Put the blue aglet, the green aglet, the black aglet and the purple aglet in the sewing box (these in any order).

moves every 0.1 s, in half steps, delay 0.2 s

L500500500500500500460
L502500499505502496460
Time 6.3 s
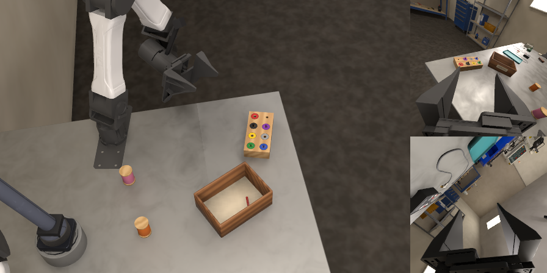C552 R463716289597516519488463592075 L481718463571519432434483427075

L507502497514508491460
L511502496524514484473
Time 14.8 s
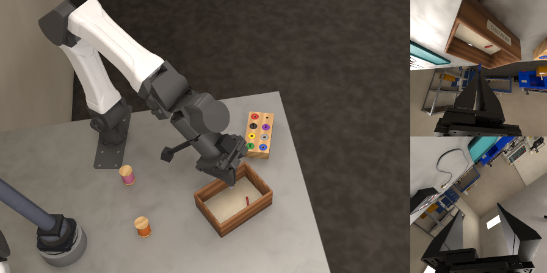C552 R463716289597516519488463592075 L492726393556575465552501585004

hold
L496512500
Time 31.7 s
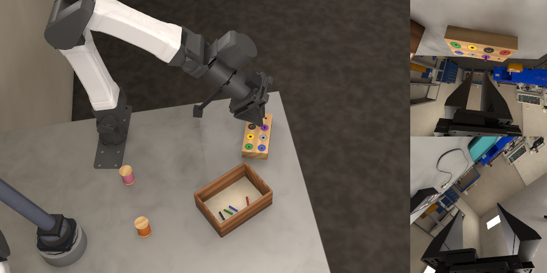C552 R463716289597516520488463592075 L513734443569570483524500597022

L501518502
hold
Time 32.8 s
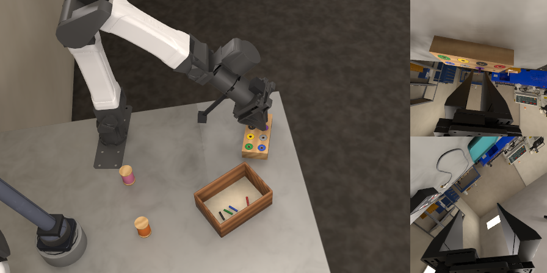C552 R463716289597516519488463592075 L514739443569570483524500597022

L497510499498500501478
hold
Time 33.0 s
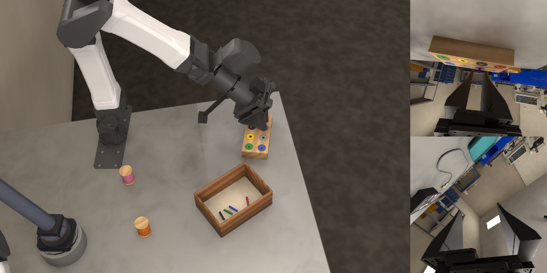C552 R463716289597516519488463592075 L514739443569570483524500597022

hold
hold
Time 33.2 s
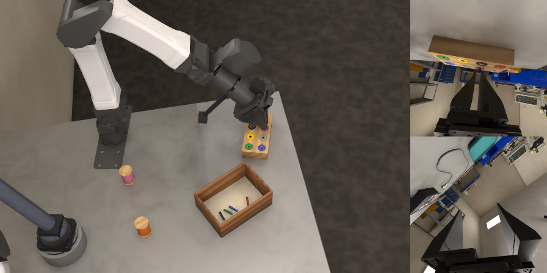C552 R463716289597516519488463592075 L515739443570570483524500597004

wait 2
L499488498498500501500
L503466497499500498500
L504444499
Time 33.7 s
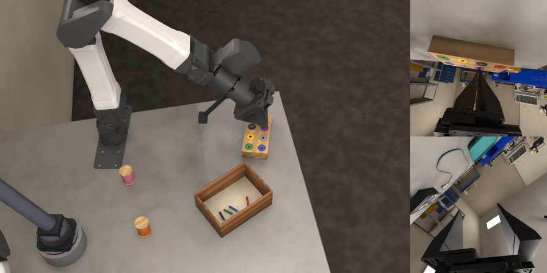C552 R463716289597516519488463592075 L515739443570570483524500597004

L505428496
L493426466500508496500
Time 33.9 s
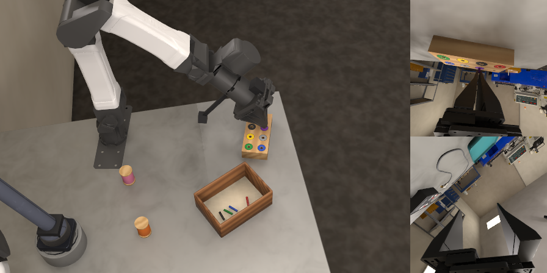C552 R463716289597516519488463592075 L514737443569571483524500597004

L476434432502516499500
L458450402503524501500
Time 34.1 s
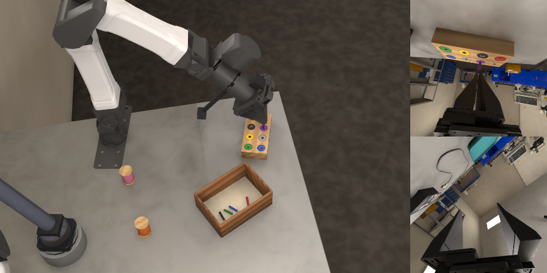C552 R463716289597516519488463592075 L514731442569570482525500597004

L450464393501528504500
L450474391501532504500
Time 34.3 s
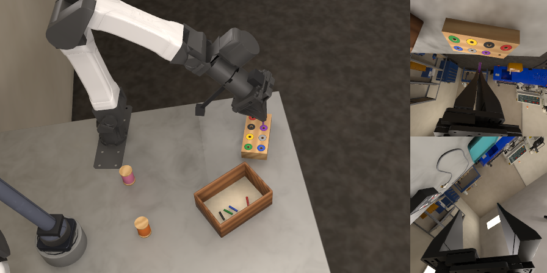C552 R463716289597516520488463592075 L512728436568570479530499595004

L449476389501532504500
L448484385501534504500
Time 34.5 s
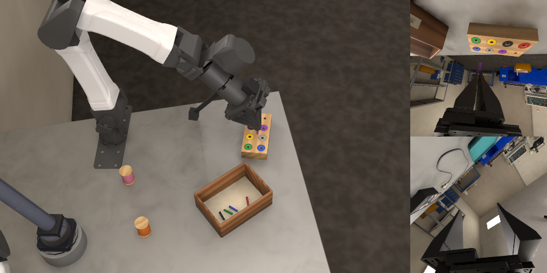C552 R463716289597516519488463592075 L507726427564572474538500593004

L445490384502534506500
L449492389501530504500
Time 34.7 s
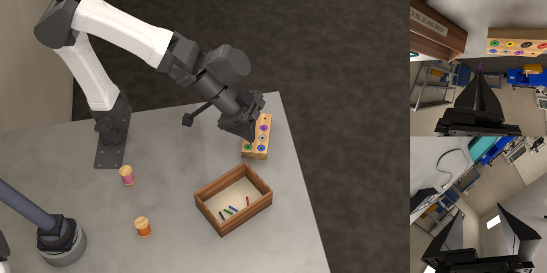C552 R463716289597516519488463592075 L502725415559573467549500587004

L458496401500524500500
L464512428501516502500
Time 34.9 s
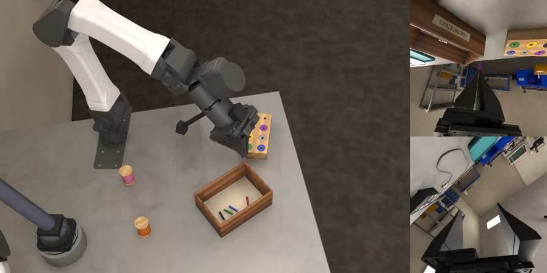C552 R463716289597516519488463592075 L498725408555574462556500583004

L470526456504510505500
L480526476
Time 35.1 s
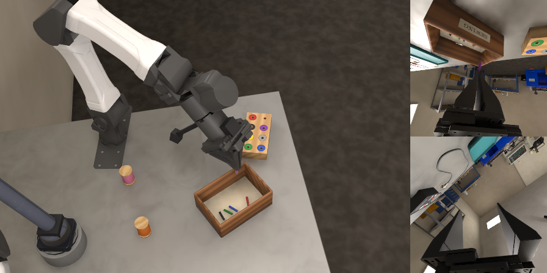C552 R463716289597516519488463592075 L494725399552574458562501578004

L489524487
L493518494
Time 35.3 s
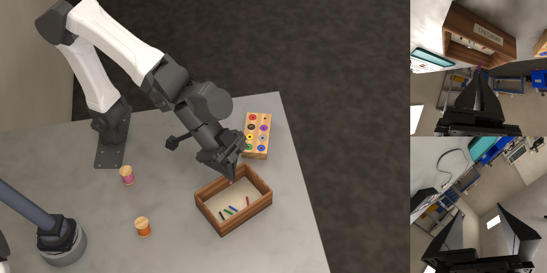C552 R463716289597516519488463592075 L492726396550575457564500577004

hold
hold
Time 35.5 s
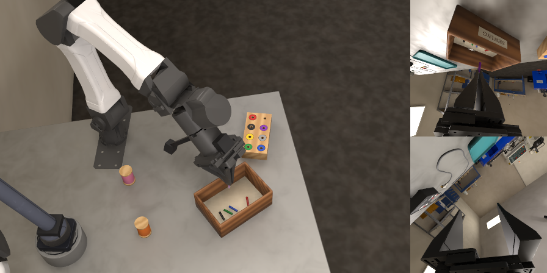C552 R463716289597516519488463592075 L491727395550575458564500577004

hold
L500514500504502505500
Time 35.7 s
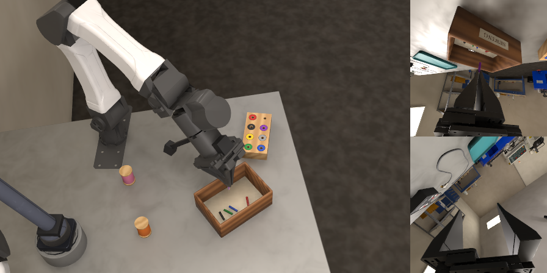C552 R463716289597516519488463592075 L491727395550575457564500577004

L502522499507506508500
L503534503513512512500
L505542502514518514500
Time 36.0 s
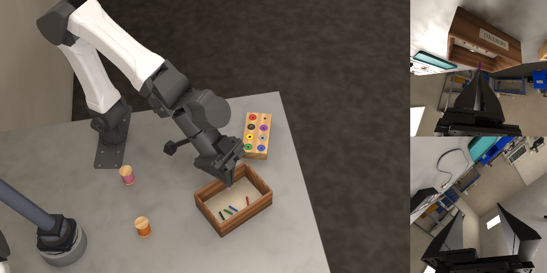C552 R463716289597516519488463592075 L491729395548577458565500576004

L508546503514520514500
L508548503514518514500
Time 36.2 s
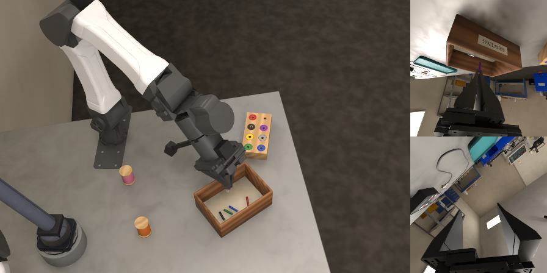C552 R463716289597516519488463592075 L491733396543581460568500573004

L507544502511514513500
L504536500508512510500
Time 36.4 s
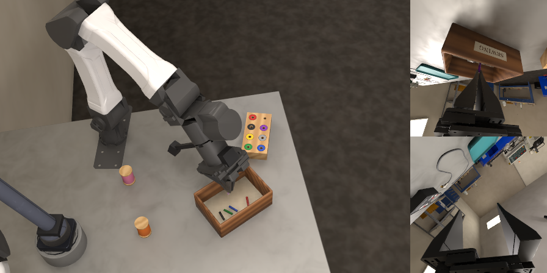C552 R463716289597516519488463592075 L492737396538584461572500569004

L504524500505508507500
L503514501504504505512
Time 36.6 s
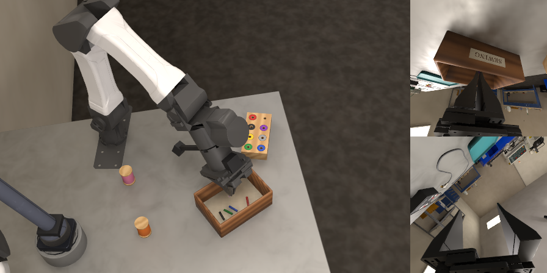C552 R463716289597516519488463592075 L492740396535586462574500567004

hold
L503504501
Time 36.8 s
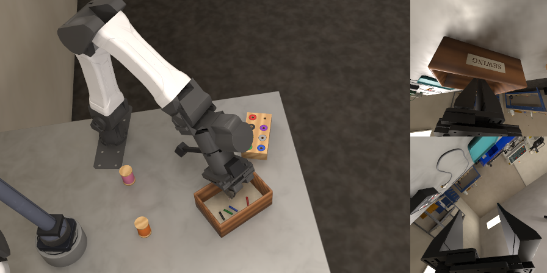C552 R463716289597516519488463592075 L492742396532587462576500565004

hold
hold
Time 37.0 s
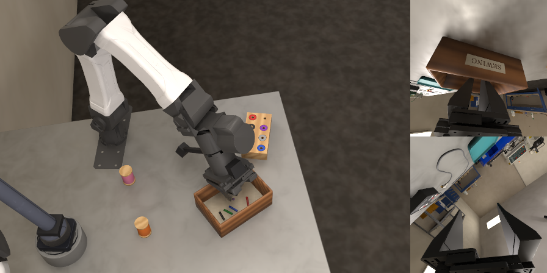C552 R463716289597516519488463592075 L492742396532587463576500565016

hold
L500478504497502499500
L495452510493502494500
L487414518487502488500
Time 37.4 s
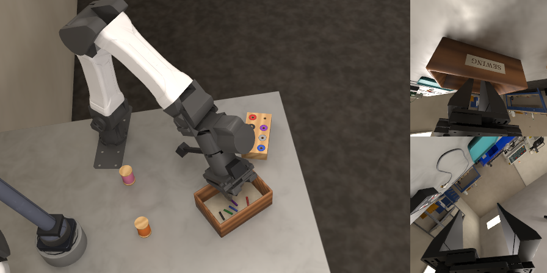C552 R463716289597516519488463592075 L492742396532587463576500565016

L481388522481500484540
L466388534481500484540
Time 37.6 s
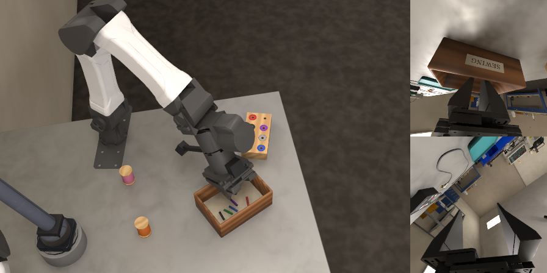C552 R463716289597516519488463592075 L491736398534585460576500565016

L457408544483502489540
L457436544489502494527
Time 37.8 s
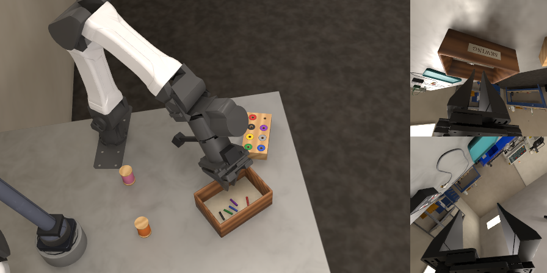C552 R463716289597516519488463592075 L490725399539580455576500565049

L465458537492502497500
L474476523495500498500
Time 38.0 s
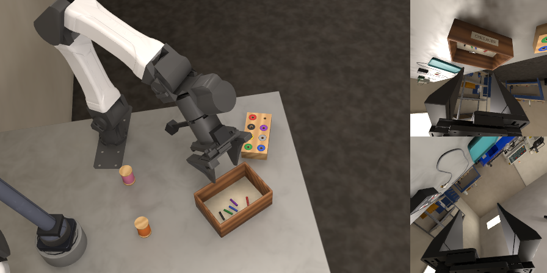C552 R463716289597516519488463592075 L487720402541578452576500565075

L484486515
hold
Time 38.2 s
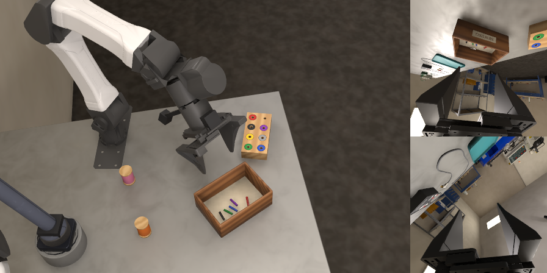C552 R463716289597516520488463592075 L485716405542576450576500565075

hold
hold
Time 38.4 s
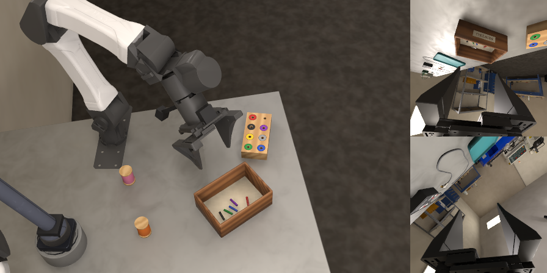C552 R463716289597516519488463592075 L484715406543575450576500565075

hold
hold
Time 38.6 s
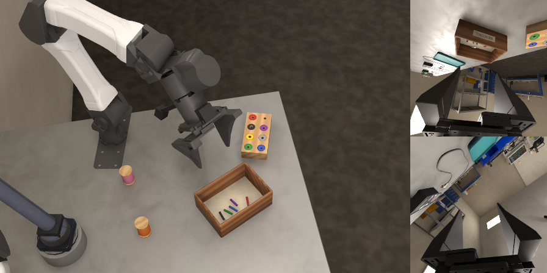C552 R463716289597516519488463592075 L484715406543575450576500565075

hold
hold
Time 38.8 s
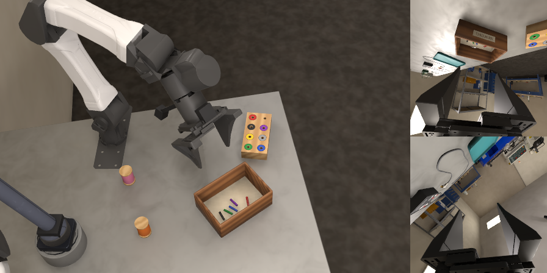C552 R463716289597516519488463592075 L484715406543575450576500565075

hold
hold
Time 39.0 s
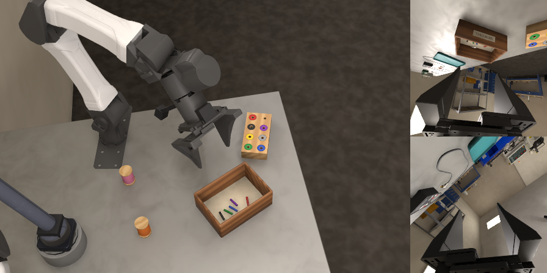C552 R463716289597516519488463592075 L484715406543575450576500565075

hold
hold
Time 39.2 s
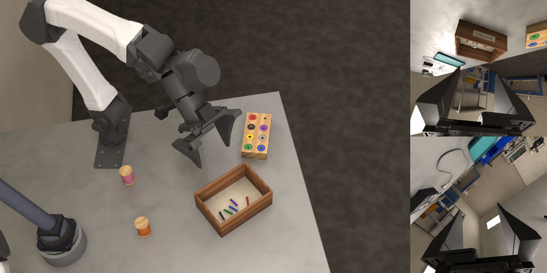C552 R463716289597516519488463592075 L484715406543575450576500565075

done
